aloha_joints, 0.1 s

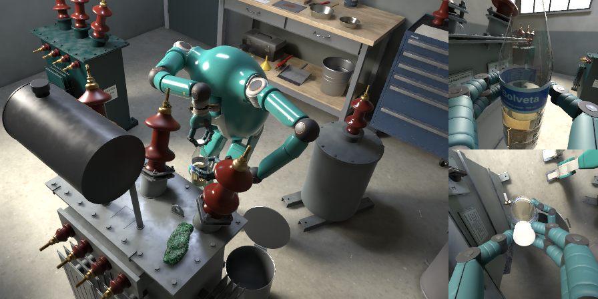R joints 124 5 -58 62 90 -106 -82, 415 196 1017, 0 0 -100, -97 23 0, 20, tips 0 -19 145, 12 19 146, -12 18 146. L joints 84 93 -116 120 -122 -53 -88, 412 200 887, 47 -88 -1, -88 -47 0, 58, tips 0 39 145, 12 -36 146, -12 -36 146. Torso joints 414. Camera 1306 974 1996, -61 -45 -65, -63 77 6
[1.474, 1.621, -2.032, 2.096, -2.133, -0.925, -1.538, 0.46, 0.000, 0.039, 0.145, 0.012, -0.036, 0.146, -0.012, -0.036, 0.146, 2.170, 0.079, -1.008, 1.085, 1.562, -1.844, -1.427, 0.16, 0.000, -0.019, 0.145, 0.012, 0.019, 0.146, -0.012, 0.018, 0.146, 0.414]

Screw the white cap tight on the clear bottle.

[1.475, 1.624, -2.032, 2.099, -2.132, -0.924, -1.540, 0.35, 0.000, 0.016, 0.140, 0.012, -0.018, 0.143, -0.012, -0.018, 0.143, 2.157, 0.082, -0.999, 1.098, 1.549, -1.849, -1.031, 0.04, 0.000, 0.001, 0.136, 0.012, 0.001, 0.140, -0.012, 0.002, 0.140, 0.415]
